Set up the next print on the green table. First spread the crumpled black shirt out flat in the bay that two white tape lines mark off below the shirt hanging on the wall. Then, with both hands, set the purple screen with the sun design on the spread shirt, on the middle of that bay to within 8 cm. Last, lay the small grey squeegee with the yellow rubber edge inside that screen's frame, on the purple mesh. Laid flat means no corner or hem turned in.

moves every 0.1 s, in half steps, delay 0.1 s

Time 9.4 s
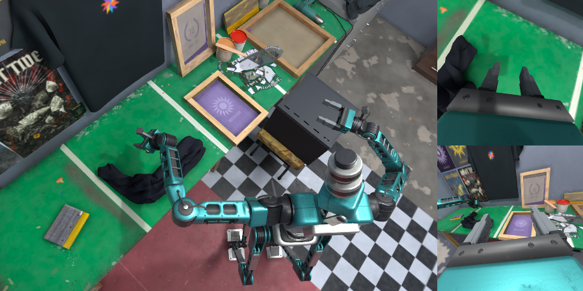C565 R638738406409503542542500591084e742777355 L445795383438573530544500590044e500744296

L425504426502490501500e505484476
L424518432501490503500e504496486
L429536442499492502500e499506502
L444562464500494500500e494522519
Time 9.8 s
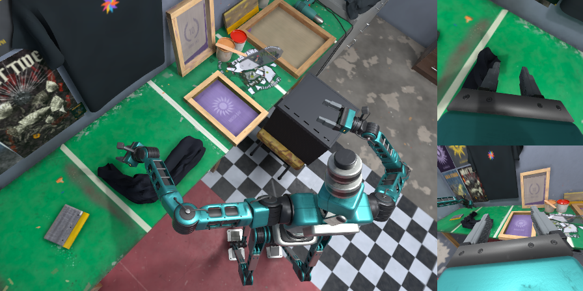C565 R638738406409503542542500591084e742777355 L425797365436572526537500593044e501741292

L460586486
L472594499
L481590505
L491574505
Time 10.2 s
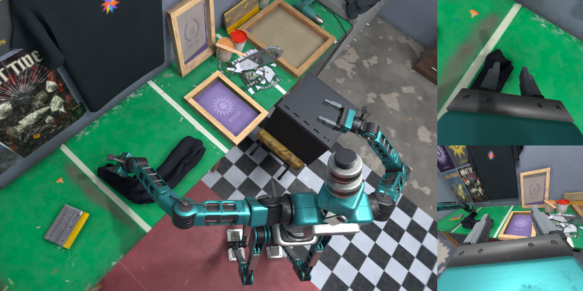C565 R638738406409503542542500591084e742777355 L417813362435572525535499594044e500747298

L498554504
L502528501
L504518502498500499460
L501520503499500497460
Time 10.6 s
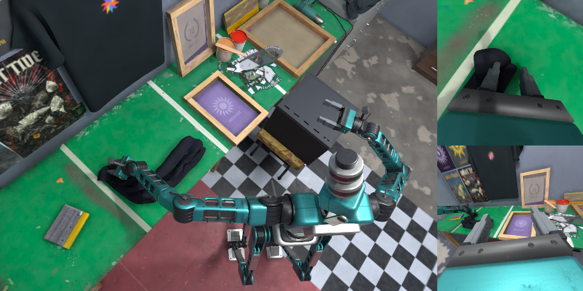C565 R638738406409503542542500591084e742777355 L416823362434571525535500594043e500753303

L505518504500500496460
hold
L507518509502502496500
hold
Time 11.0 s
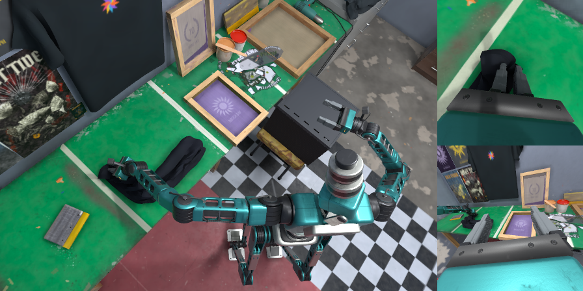C565 R638738406409503542542500591084e742777355 L415823361434571524535501594014e500753303

hold
hold
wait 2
L508510508
L508472508
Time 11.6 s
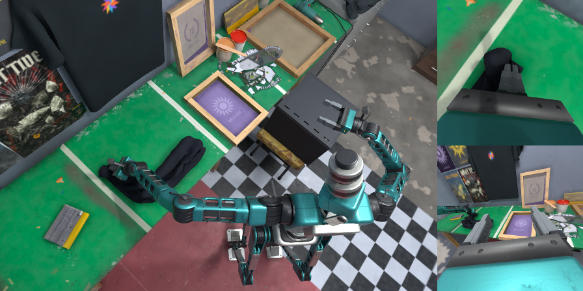C565 R638738406409503542542500591084e742777355 L415823361434571524535501594002e500753302

L510428508
L520402510503504499500
L534402516502508501500
L554418527503512503500
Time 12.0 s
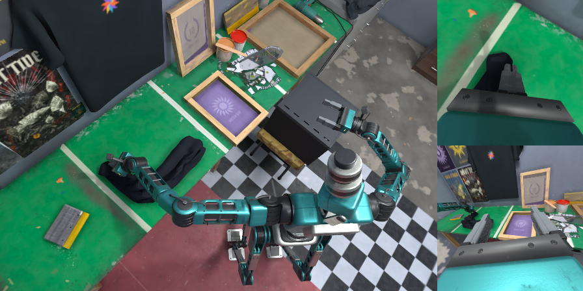C565 R638738406409503542542500591084e742777355 L419807363435572526537499593002e500744295

L574436535503514503500
L585446540505516504500
L589452541505518504500e510476470
L589454541505520504500e510484472
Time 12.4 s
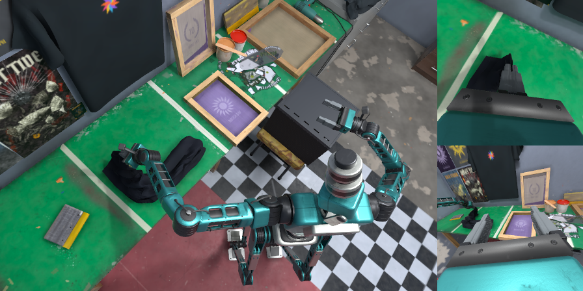C565 R638738406409503542542500591084e742777355 L435793371436569535547499588002e503736287

L592456540503520503500
L592456540503518503500
L591454542505518504500
L591454542505520504500
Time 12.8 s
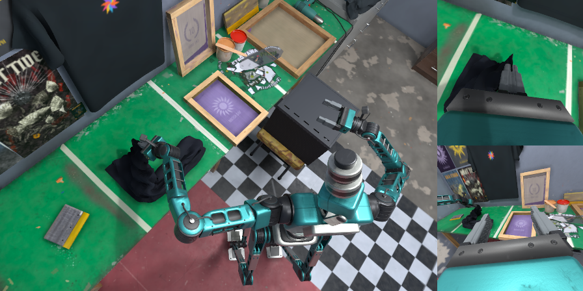C565 R638738406409503542542500591084e742777355 L453784378439566544558498582002e504734283

L589454541505520504500
L589456541505518504500
L592456540505518504500
L592454540505520504500
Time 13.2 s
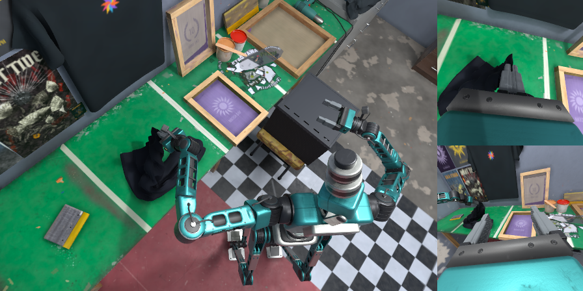C565 R638738406409503542542500591084e742777355 L476772388445562556570498571002e504734284

L590452539505520504500
L590450539505518504500
L587446536505518504500
L585440531507518505500
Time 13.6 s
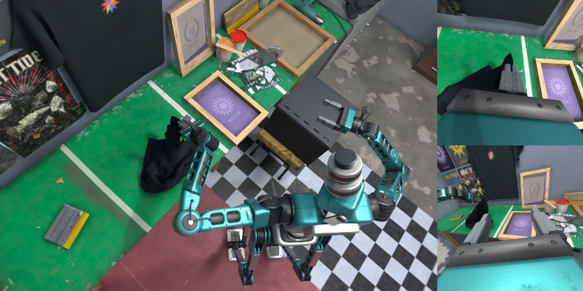C565 R638738406409503542542500591084e742777355 L494763395451558565579498562002e502738289

L581432525508516506500
L576424521510516506500
L569418516510514506500
L563412511512512507500e503540592
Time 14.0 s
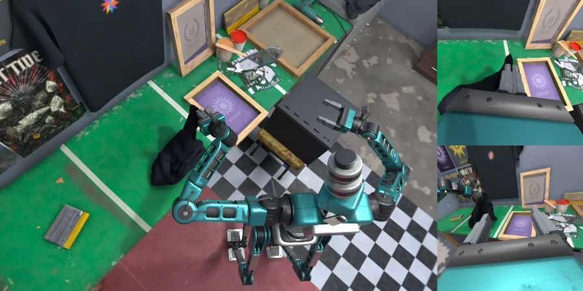C565 R638738406409503542542500591084e742777355 L514745401458551575587498550002e500751308

L556408506514512508500e512522587
L550402499515510506500e517502585
L545402495515510506500e521490580
L541400491515508506500e522474572
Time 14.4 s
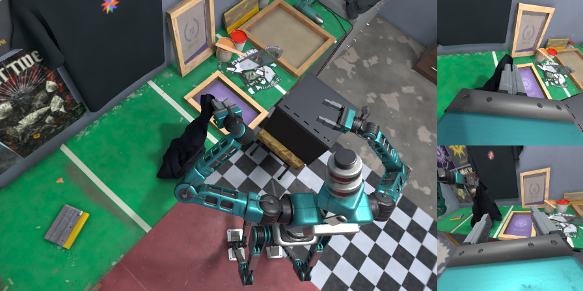C565 R638738406409503542542500591084e742777355 L526724401463541583591498542002e504752327

Re503496497 L539398490517508507500e519454549
Re499504502 L539398490517508507500e511438526
L538398487517508507500e515434517
L538396487517508505500e518432514
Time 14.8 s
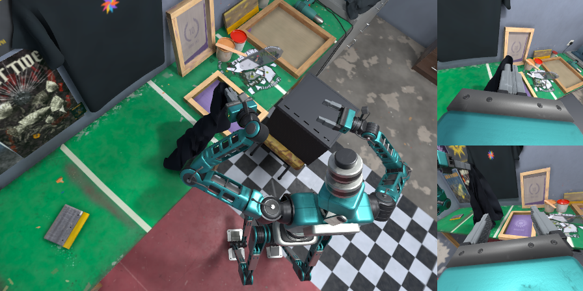C565 R638738406409503542542500591084e742777355 L534704399465530589593498537002e507743334

L538396487517510505500e522436515
L538396486517510507500e525436513
L538396487517508507500e527436509
L538396486517508507500
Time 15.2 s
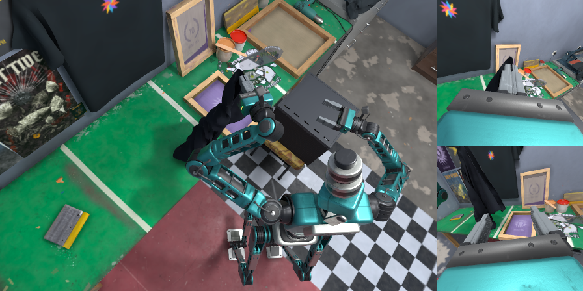C565 R638738406409503542542500591084e742777355 L543678396471516594596498530002e514724338

L538396486517508507500
L538398487517508505500
L536404487517508505500
L521442491511504505500
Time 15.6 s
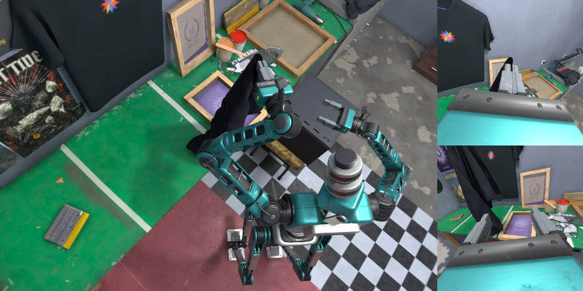C565 R638738406409503542542500591084e742777355 L551658393476505597597499524002e521715341

L505482498
hold
L500500500
hold
